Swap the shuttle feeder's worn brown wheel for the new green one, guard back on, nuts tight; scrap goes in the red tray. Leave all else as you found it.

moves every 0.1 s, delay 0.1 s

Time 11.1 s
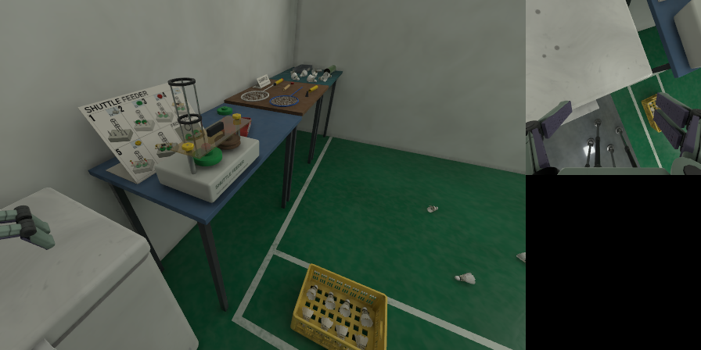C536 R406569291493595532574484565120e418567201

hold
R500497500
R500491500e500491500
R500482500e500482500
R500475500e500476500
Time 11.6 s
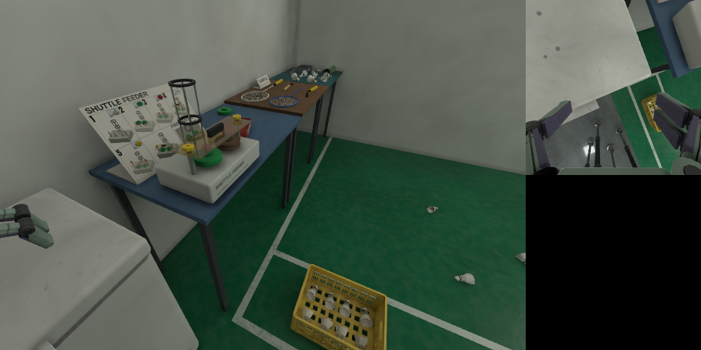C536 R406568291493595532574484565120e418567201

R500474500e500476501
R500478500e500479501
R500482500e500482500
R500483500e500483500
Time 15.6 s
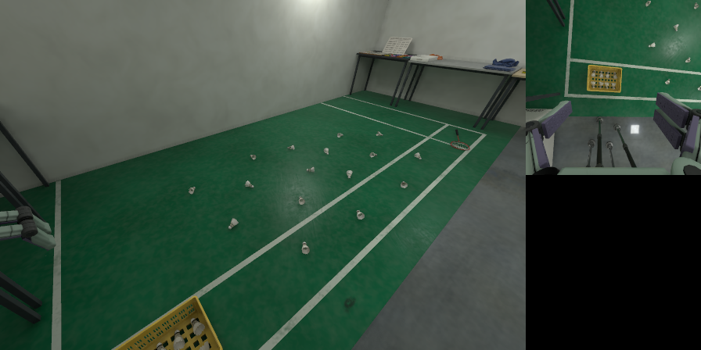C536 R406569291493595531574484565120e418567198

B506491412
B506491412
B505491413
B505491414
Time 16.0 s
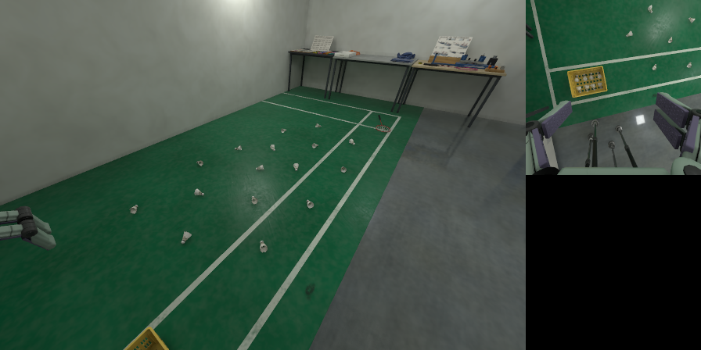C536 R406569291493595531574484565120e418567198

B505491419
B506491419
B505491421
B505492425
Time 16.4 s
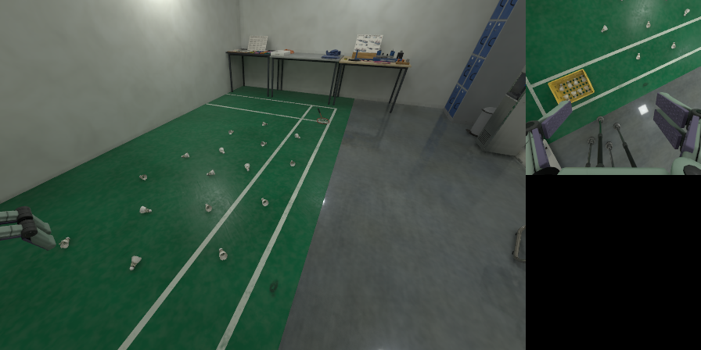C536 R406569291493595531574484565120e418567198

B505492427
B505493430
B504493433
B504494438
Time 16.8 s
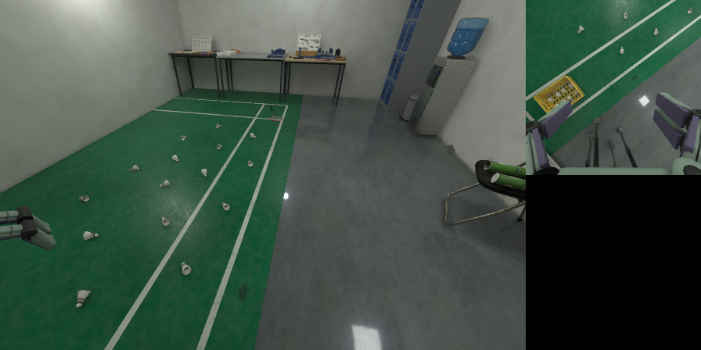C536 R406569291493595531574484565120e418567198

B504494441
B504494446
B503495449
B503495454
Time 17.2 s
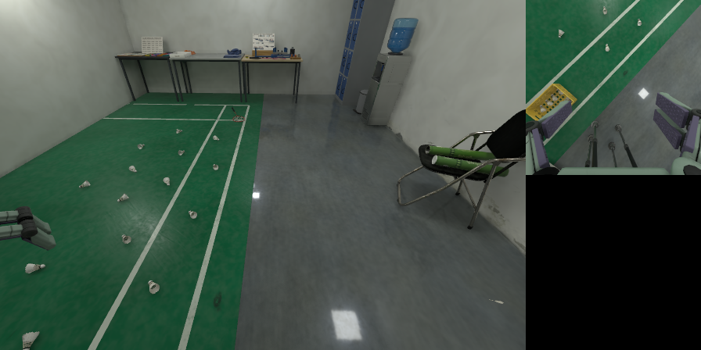C536 R406569291493595531574484565120e418567199

B502496460
B502496464
B502497468
B502497473
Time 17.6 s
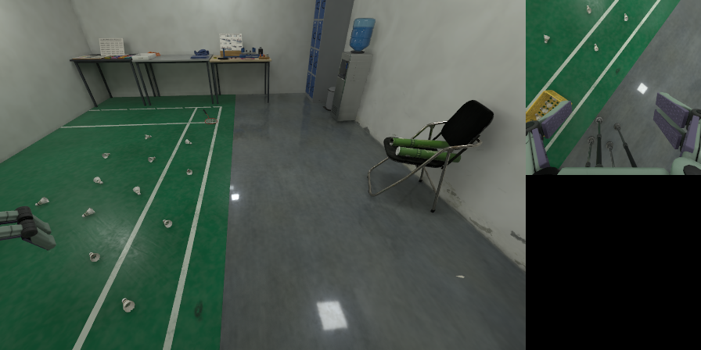C536 R406569291493595532574484565120e418567200

B502498479
B501498484
B501499489
B501499493
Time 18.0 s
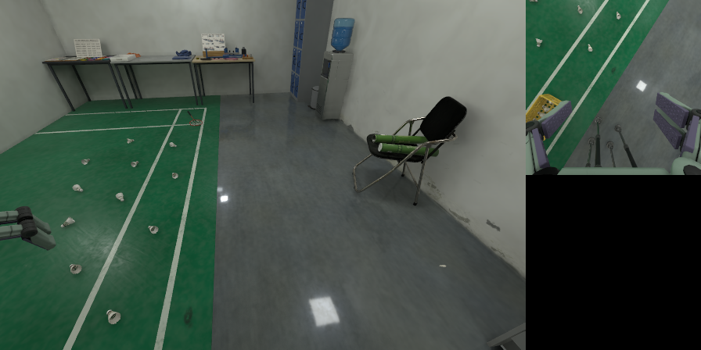C536 R406569291493595532574484565120e418567201

hold
hold
hold
hold
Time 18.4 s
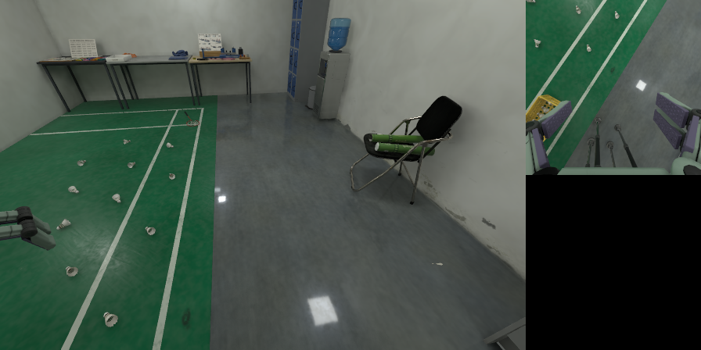C536 R406569291493595532574484565120e418567201

R499500501
R498500504501498500500
R496500509503496501500
R494499514505494502500
R492499519507492502500e499499502
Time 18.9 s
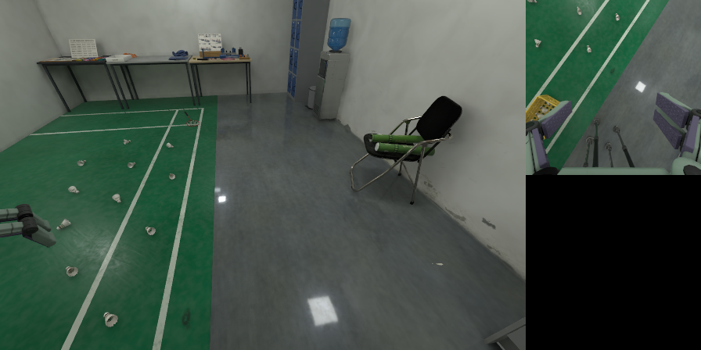C536 R405569293492594533573483567120e418567202

R490498522508490502500e499498502
R487496526510488503500e499498502
R486494531513487503500e498499504
R485492535515486503500e497500505
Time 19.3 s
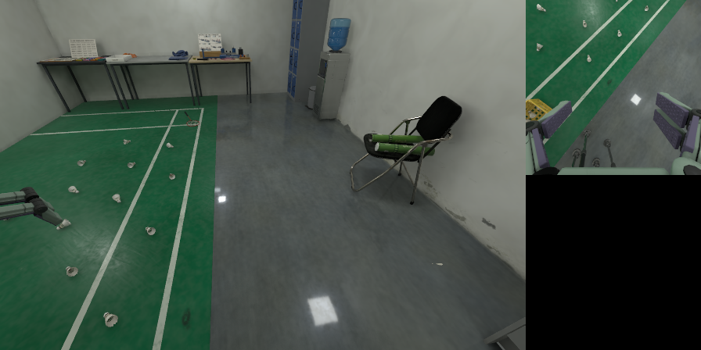C536 R401568302484590541564477574120e417566203

R485490538518485503500e496501508
R485486541520486503500e496501507
R486483543522487502500e497499506
R488479546525488502500e496500509
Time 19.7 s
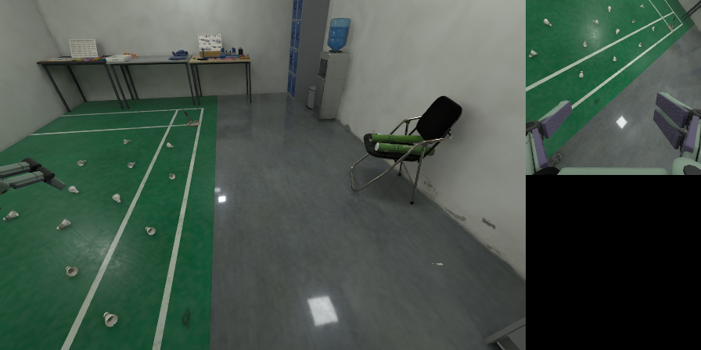C536 R395565317471578556549462578120e415566207

R492475548528490501500e496501509
R497471549530492501500e496500510
R504468549531496500500e496499511
R513466548531500498500e495501512
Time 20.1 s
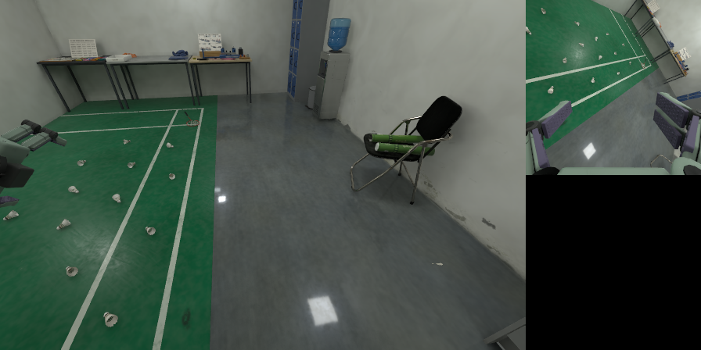C536 R391555336460553575538436566120e414565211

R522463547532505497500e495501512
R531463542531509497500e495503511
R539462537530514499500e495504512
R543463530528517503500e494510512
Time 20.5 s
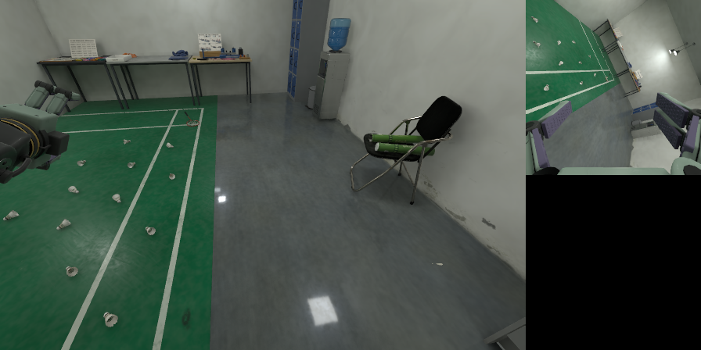C536 R399541355465519592537413532120e412564216

R542466519524517508500e495511511
R546467512522518512500e495512511
R553468508519519514500e495509513
R564471505516522514500e495505516
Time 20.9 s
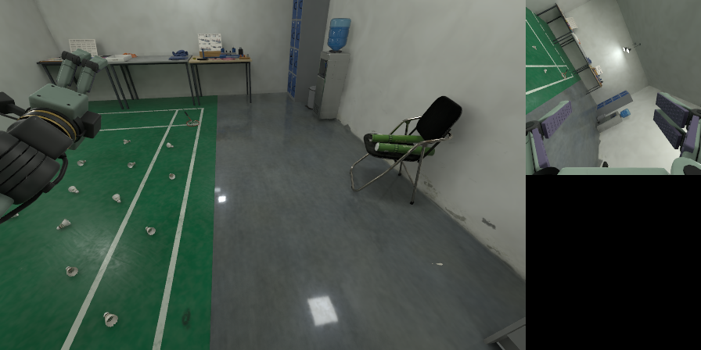C536 R417526365489484598548413491120e410567221

R577477502512526514500e495502519
R585488499507529515500e496497520
R584502496502529516500e497494521
R581515493497528518500e497494520
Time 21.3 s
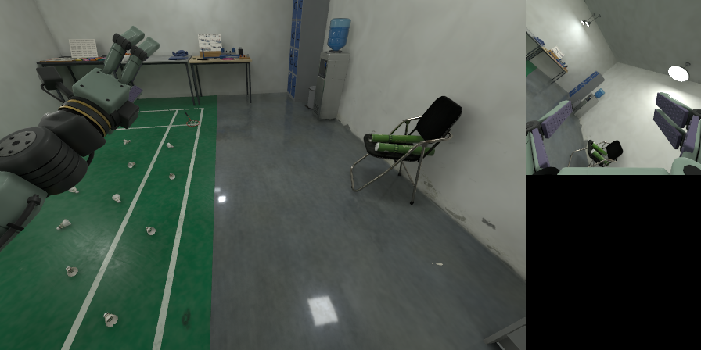C536 R446517366527469591555427459120e408567228

R575529491492526520500e498493521
R567540491488523521500e498493520
R555549491485519522500e499493521
R540553493483513523500e500492520
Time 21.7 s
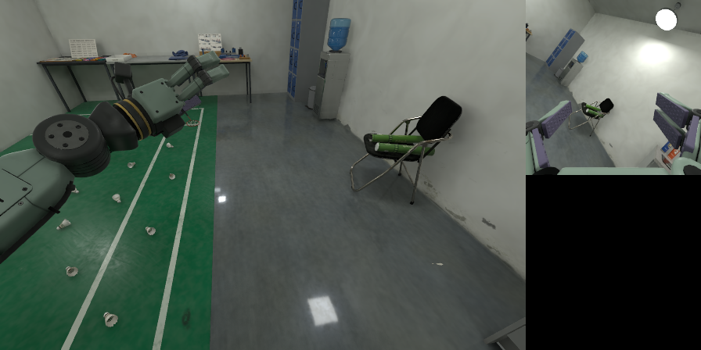C536 R477527363563489577555437445120e407564236

R526555495482508524500e501491520
R514554498482503524500e501491519
R503553500482499524500e501492519
R493547503484495523500e502492519
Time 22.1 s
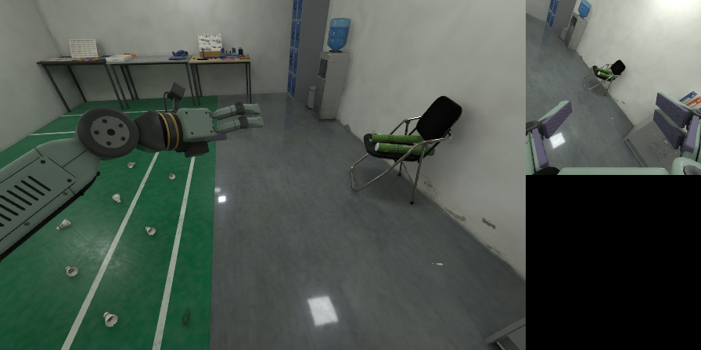C536 R489550361570529566568445452120e407561244

R484541505486491522500e503491517
R478534507488487521500e503491515
R473526509491485519500e504490515
R470519510493483518500e503491514
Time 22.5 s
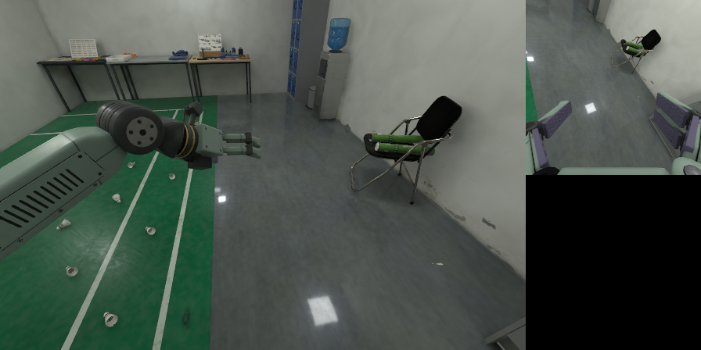C536 R484567362549560563587460471120e408558251

R469512509496483516500e503493512
R469506509498482515500e503493512
R471501509499482513500e504492513
R473497508501483511500e504493511
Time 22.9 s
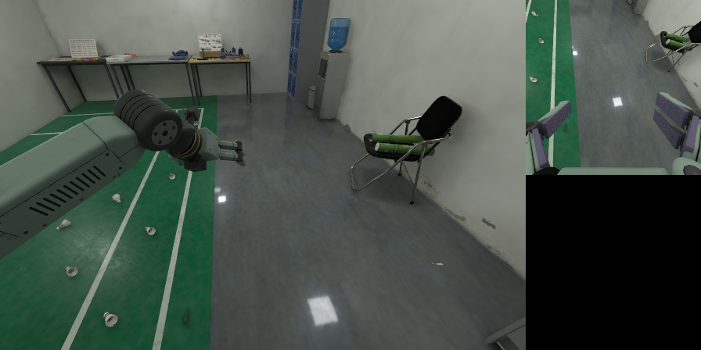C536 R471573366517573567598481496120e409556256

R475495506502485510500e503495509
R478493505503486508500e502496507
R482492504504488507500e502496506
R485492504504489506500e502497506
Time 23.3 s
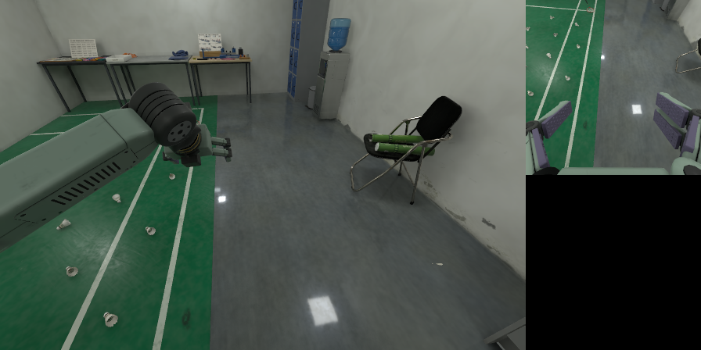C536 R461571369492572569598494517120e410554260

R487493503503491504500e502497505
R490495502502494503500e501498503
R494496501502496502500e501498502
R497498500e501499501
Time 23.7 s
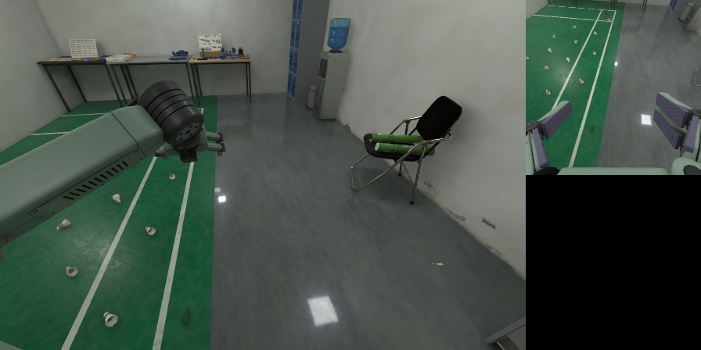C536 R455568370479568570596499530120e411553262

Re500501500
hold
hold
hold
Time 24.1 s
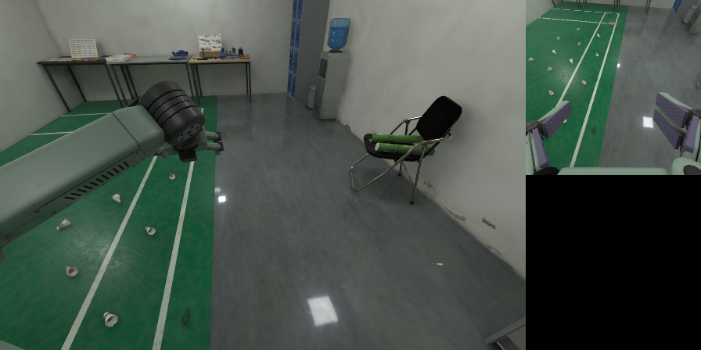C536 R454568370477567571595500531120e411553262

B501500500
B504500500
B509500500
B513500500
B517500499
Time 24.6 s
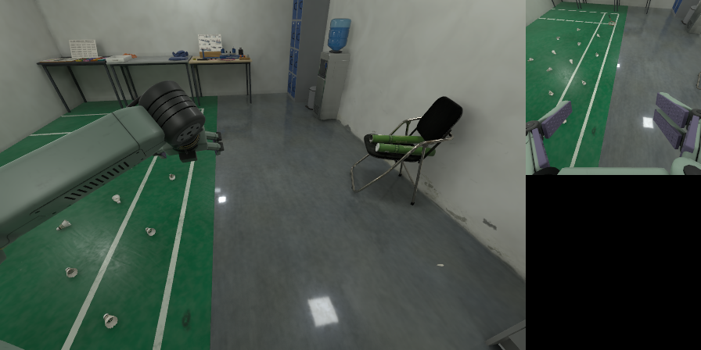C536 R454568370477567571595500531120e411553262

B520500499
B523500499
B528500500
B531499500
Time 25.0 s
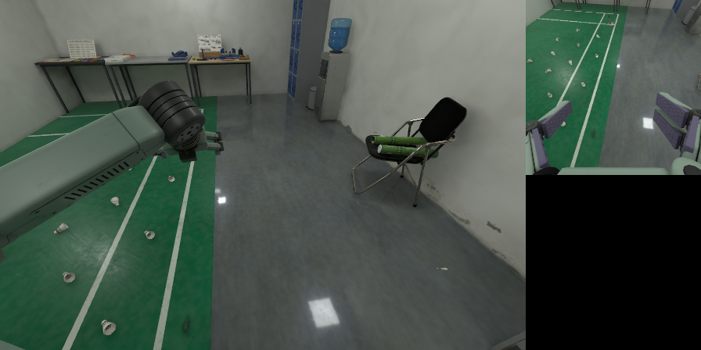C536 R454568370477567571595500531120e411553261

B536499499
B539499499
B542500499
B545500499
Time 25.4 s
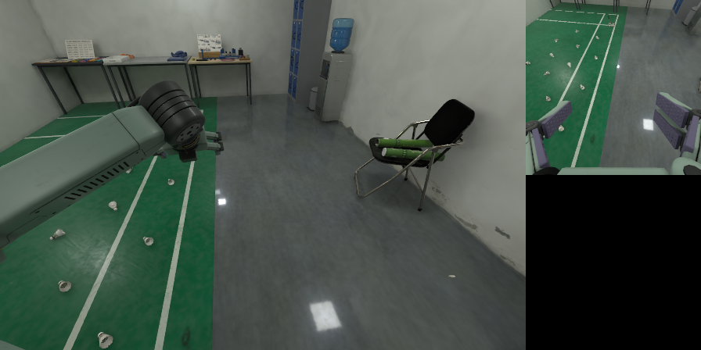C536 R454568370477567571595500531120e412553260

B548500499
B552500499
R500501501 B554499499
B556499498
